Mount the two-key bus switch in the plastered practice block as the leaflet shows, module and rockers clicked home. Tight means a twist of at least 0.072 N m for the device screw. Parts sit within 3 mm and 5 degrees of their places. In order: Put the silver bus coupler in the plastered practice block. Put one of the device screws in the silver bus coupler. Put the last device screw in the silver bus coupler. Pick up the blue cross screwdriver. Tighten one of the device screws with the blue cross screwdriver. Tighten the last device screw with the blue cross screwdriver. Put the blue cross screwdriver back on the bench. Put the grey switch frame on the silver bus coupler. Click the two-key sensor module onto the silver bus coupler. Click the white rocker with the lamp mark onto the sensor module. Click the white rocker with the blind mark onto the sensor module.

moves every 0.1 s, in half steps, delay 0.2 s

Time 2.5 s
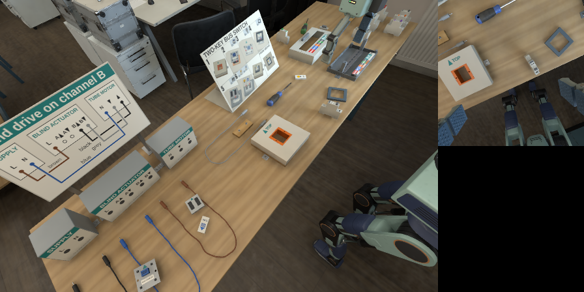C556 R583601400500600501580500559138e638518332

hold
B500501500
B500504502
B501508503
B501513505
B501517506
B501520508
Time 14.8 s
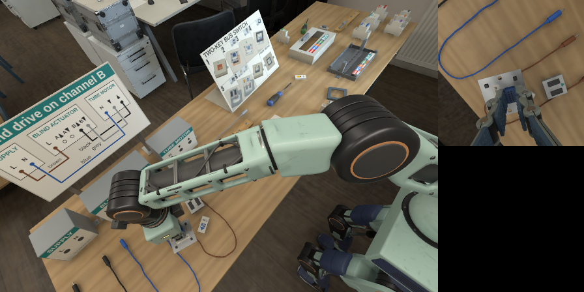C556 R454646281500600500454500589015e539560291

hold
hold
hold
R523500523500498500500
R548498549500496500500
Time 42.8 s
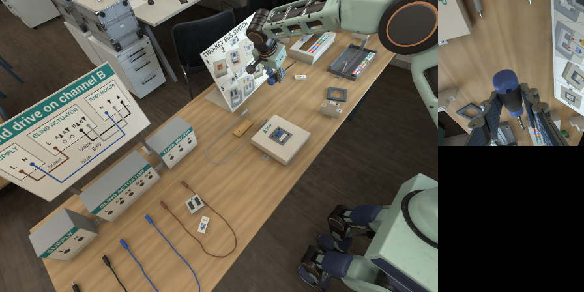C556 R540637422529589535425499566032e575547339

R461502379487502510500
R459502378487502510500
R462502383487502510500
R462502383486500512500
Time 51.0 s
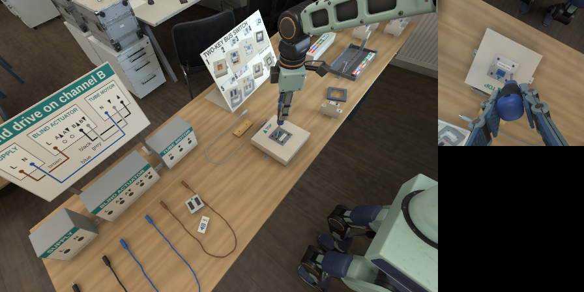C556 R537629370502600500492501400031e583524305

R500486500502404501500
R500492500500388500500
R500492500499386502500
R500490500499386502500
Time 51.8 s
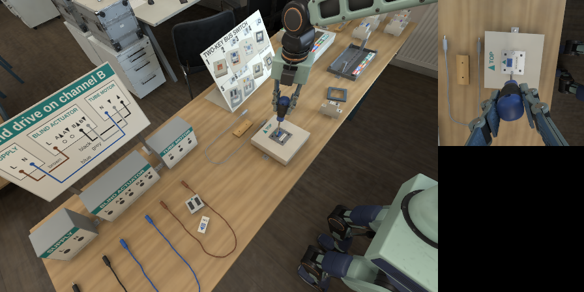C556 R537625370499600502595501469031e589522306

R500494500500384500500
R500496500499384502500
R500498500499386502500
R500498500500386500500
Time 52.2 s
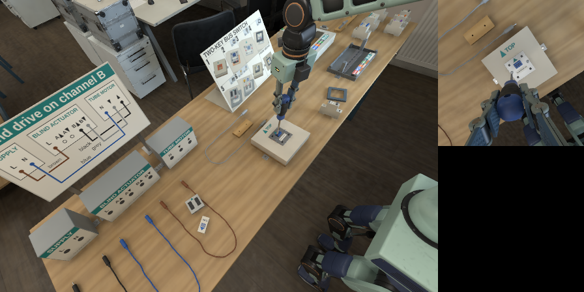C556 R537623370498600501584501554031e592522308

R498500499500386500500
R497500500500384500500
R499500502500382500500
R500500500500384500500
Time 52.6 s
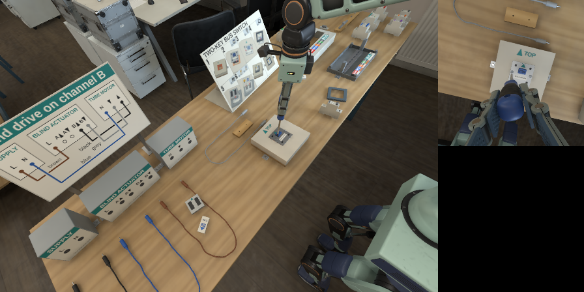C556 R537623370499600499513501599031e594522311

R501500498499384502500
R501500498499384502500
R500500500502386501500
R498500499502388501500
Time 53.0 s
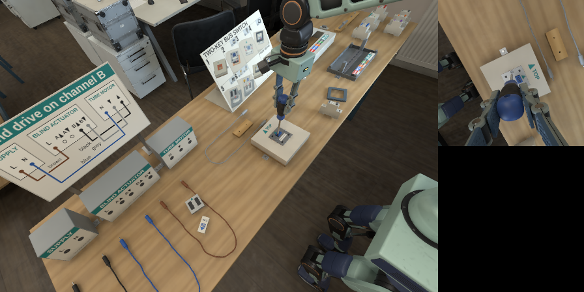C556 R537623370500600498440502580031e595523313

R500500500500392500500
R500500500499434502500
R500498500499478502500
R501498498500496500500
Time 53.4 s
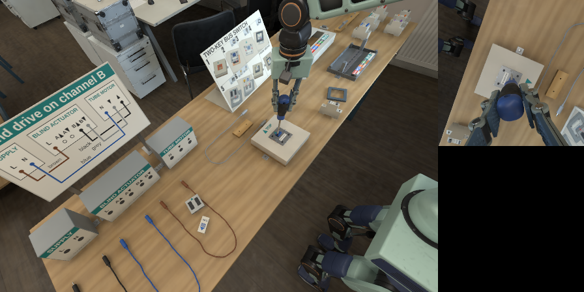C556 R537623370502600499400502502031e597523316

hold
R500504500
R500518500500508500500
R501532498497514500500
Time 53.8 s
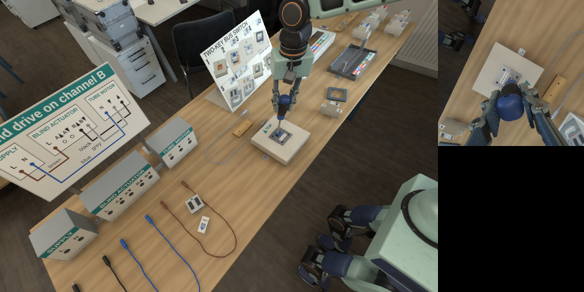C556 R537623370501600499400501497031e597523316

R501536498
R500532500500510500500
R500518500500550500500
R500512500500592500500
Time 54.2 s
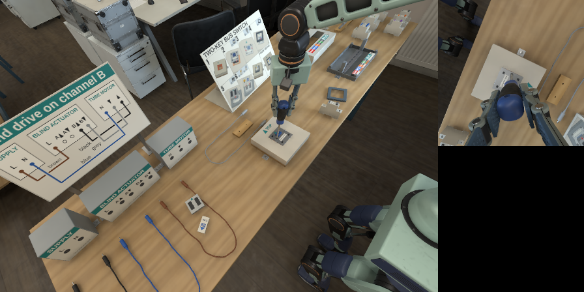C556 R537629370501600497400501504031e596524318

R500512500498612499500
R498512499498616499500
R498512499500614500500
R500512500500616500500
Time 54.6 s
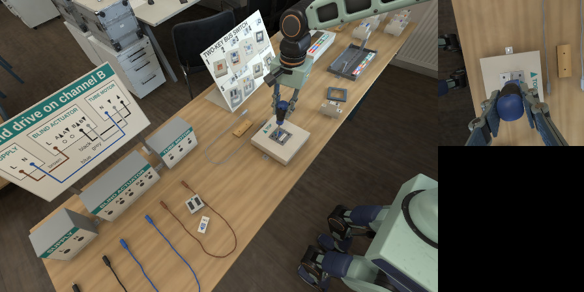C556 R537630370499600497425501566031e595524316

R500512500498618499500
R500512500498618499500
R500512500500616500500
R500512500500616500500
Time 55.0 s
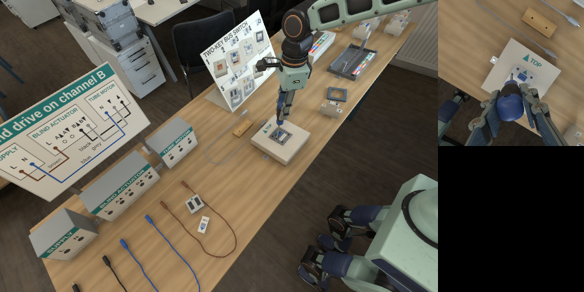C556 R537630370498600499502501600031e593523313

R500512500500618500500
R500512500500616500500
R500512500500616500500
R500512500500614500500
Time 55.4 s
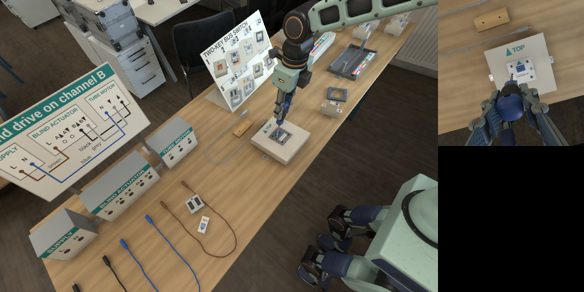C556 R537630370497600501578501562031e591523310

R500512500500616500500
R500512500500618500500
R498512499500618500500
R498512499500616500500
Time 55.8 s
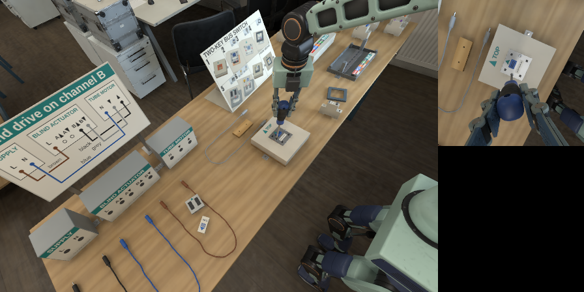C556 R537630370499600503598501481031e588523307

R498512499500616500500
R500512500500616500500
R499512502500618500500
R497508500501608498500
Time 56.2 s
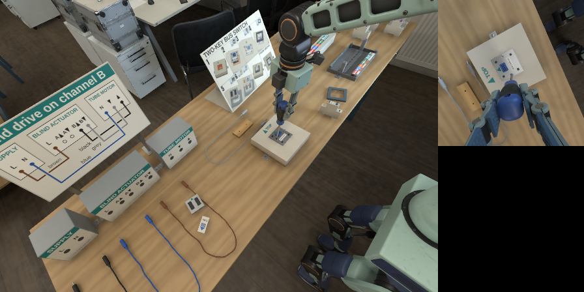C556 R537630370501600502549501413031e584524305

R497496500501560498500
R500484500502508501500
R502482501502450501500
R501490498500406500500
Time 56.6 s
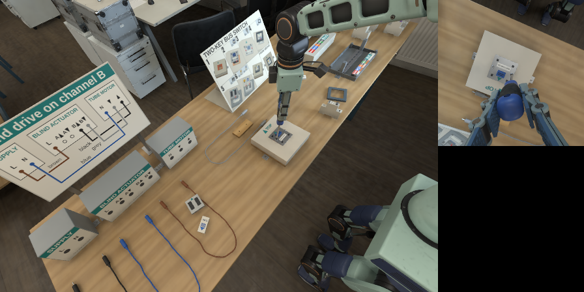C556 R537630370503600500491501400031e581525303

R500494500500388500500
R499492502499386502500
R500488500499386502500
R500488500500386500500
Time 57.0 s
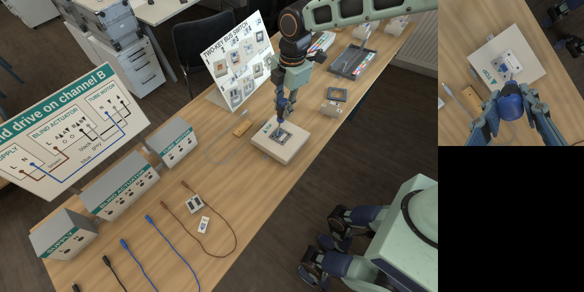C556 R537627370502600503548501412031e585523304

R500490500500386500500
R500490500499386502500
R499490502499382502500
R499492502500386500500
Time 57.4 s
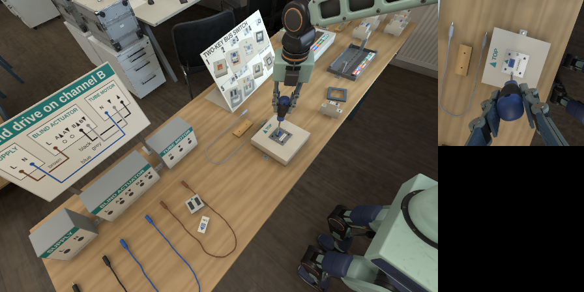C556 R537624370499600503600501491031e589522305

R500496500500386500500
R500500500500384500500
R500500500500386500500
R500500500500386500500
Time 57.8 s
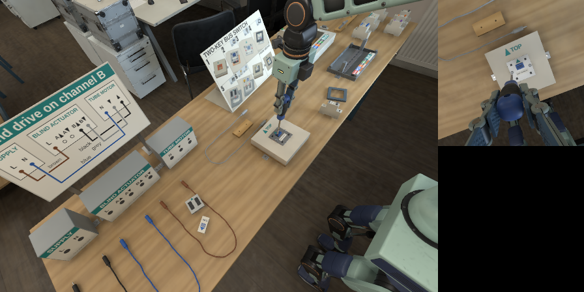C556 R537623370497600501570501571031e592522307

R498500499500384500500
R498500499499384502500
R500500500499386502500
R500500500502384501500
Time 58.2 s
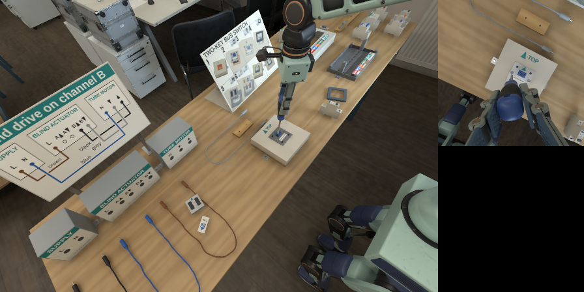C556 R537623370498600498490501600031e593522310

R500500497502384501500
R501500498500384500500
R500500500500386500500
R500500500499394502500
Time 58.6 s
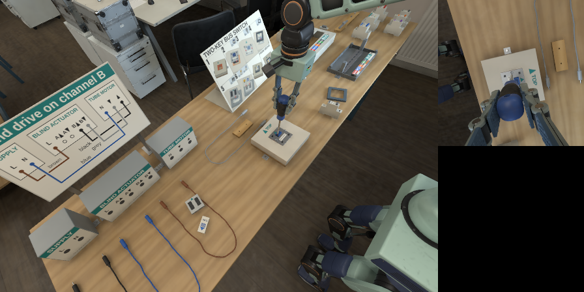C556 R537623370500600498417501556031e595523313

R500498500499432502500
hold
hold
hold
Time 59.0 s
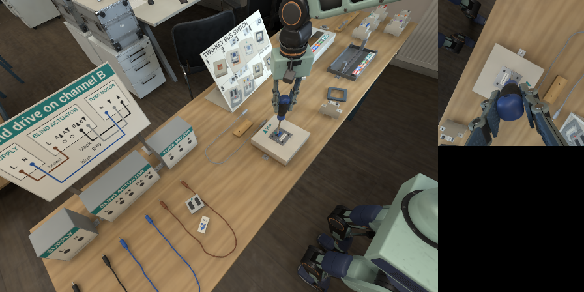C556 R537623370501600497400501497031e596523315

hold
R500518500500508500500
R500536500498514499500
R500540500498510499500
R500534500500512500500
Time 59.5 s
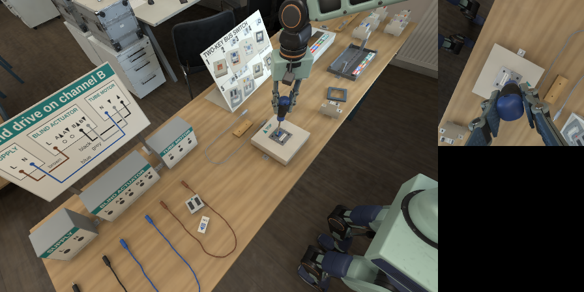C556 R537626370501600497400501501031e596523316

R500518500502550501500
R500512500500592500500
R499512502498610499500
R498514499498616499500
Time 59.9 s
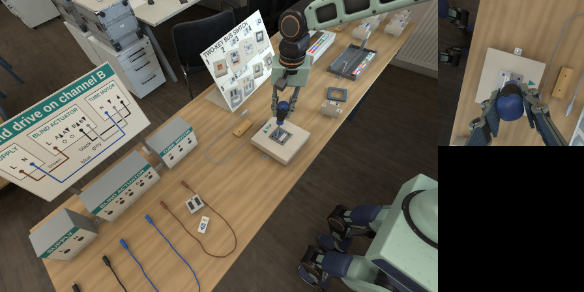C556 R537630370500600497402501520031e594524317

R498512499501616498500
R500512500501618498500
R500512500500616500500
R500514500500616500500
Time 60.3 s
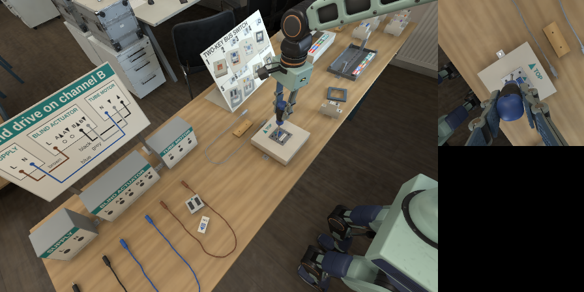C556 R537630370498600498460501592031e593524314

R500512500500616500500
R500512500500614500500
R500512500500616500500
R500512500500618500500
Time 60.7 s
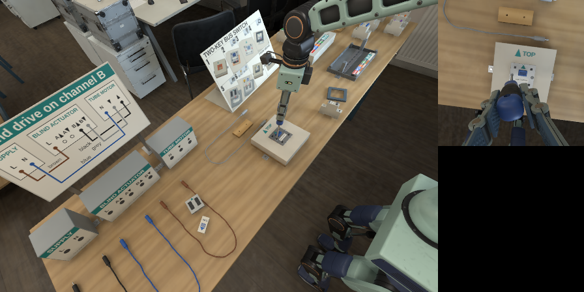C556 R537630370497600500544501590031e591523310

R500512500500614500500
R500512500500614500500
R500512500500616500500
R500512500500616500500
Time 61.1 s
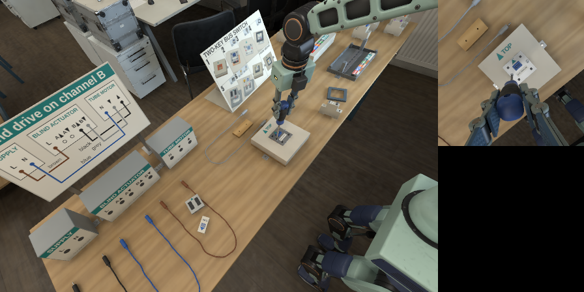C556 R537630370498600503594501534031e589523307

R500512500500616500500
R498512499501618498500
R498512499501618498500
R500512500501618498500
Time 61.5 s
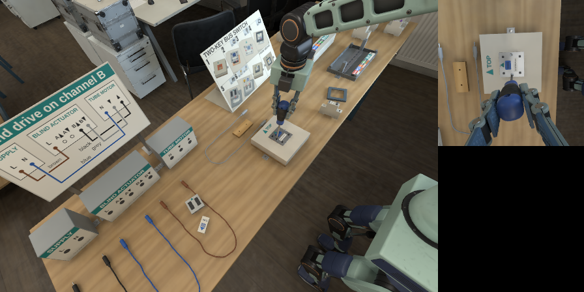C556 R537630370500600503587501451031e585523305

R500512500502616501500
R500510500503608500500
R499498502501560498500
R499486502501508498500
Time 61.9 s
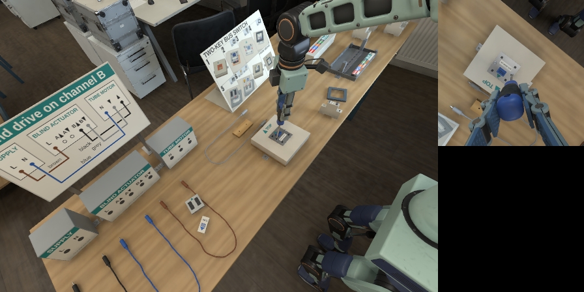C556 R537630370503600501508501400031e581525303

R500482503502448501500
R501488498502406501500
R500494500500390500500
R499492502498384499500
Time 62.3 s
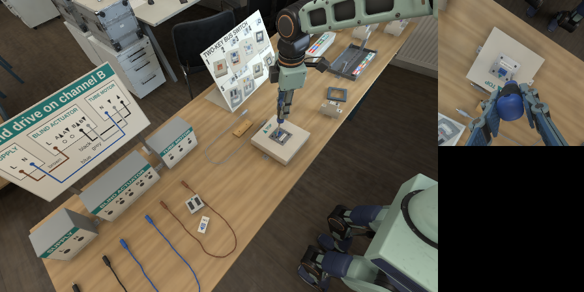C556 R537628370503600502518502402031e581524302

R500490500497384500500
R500488500499386502500
R502488501500386500500
R500490500500384500500
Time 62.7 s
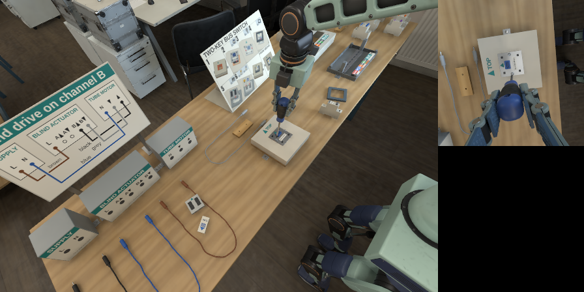C556 R537626370500600503587501450031e586523304

R499492502499386502500
R500494500499384502500
R500496500500384500500
R498498499500386500500
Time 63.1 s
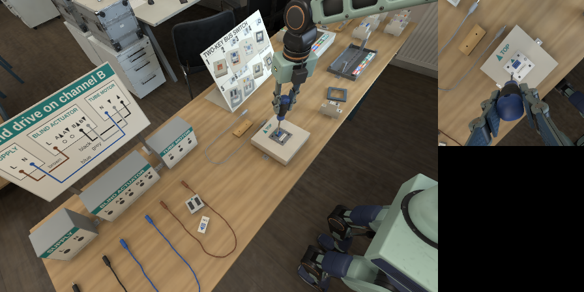C556 R537624370498600503597502524031e590522305

R498500499500384500500
R499500502500384500500
R500500500500386500500
R500500500500386500500
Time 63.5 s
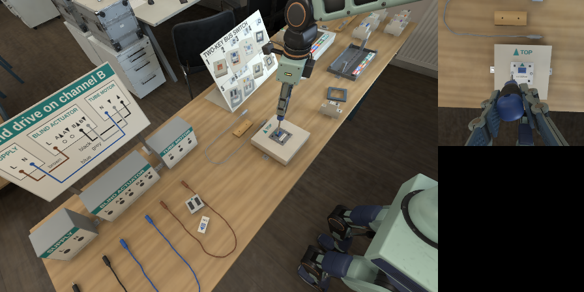C556 R537623370497600500544501590031e592522308

R500498500499384502500
R498498499499386502500e501504508
R498500499500386500500
R500502497502386501500
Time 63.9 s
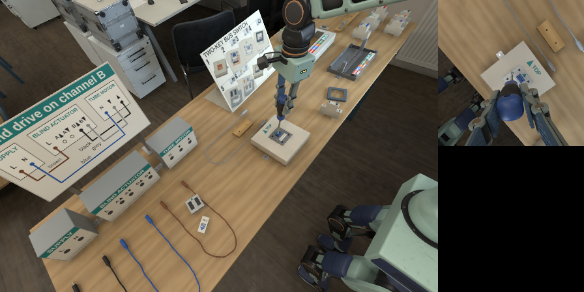C556 R537623370498600497449502586031e594522311

R501500498500384503500
R502498501499392502500
R500500500500432500500
R500500500500476500500
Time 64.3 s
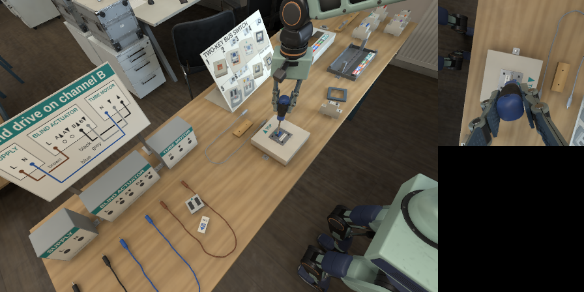C556 R537623370500600497401501517031e594523313

hold
hold
R498518499500508500500
R498534499498512499500
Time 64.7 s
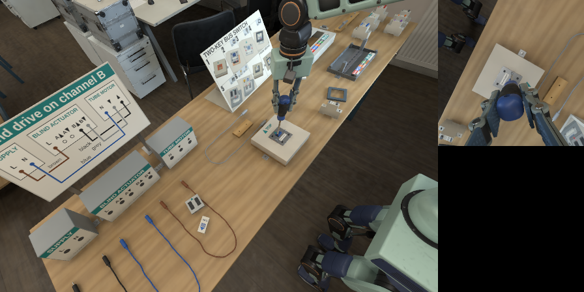C556 R537623370501600497400501497031e595523314

R500538500498510499500
R500532500500512500500
R500518500502548501500
R500512500500590500500
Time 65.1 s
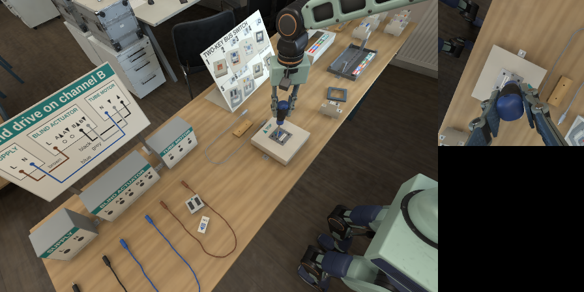C556 R537630370502600496400502504031e593525316

R499512502500610500500
R499512502500616500500
R500512500500618500500
R499512502500618500500
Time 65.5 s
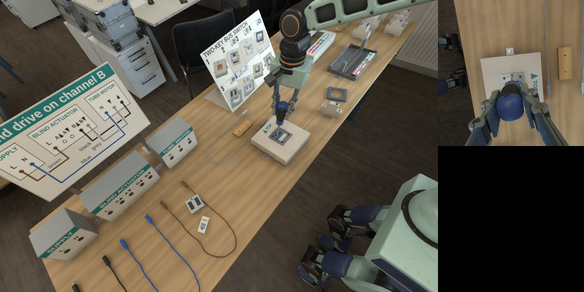C556 R537630370499600496417501556031e592524315

R499512502500616500500
R499512502500616500500
R500512500500616500500
R500512500500616500500
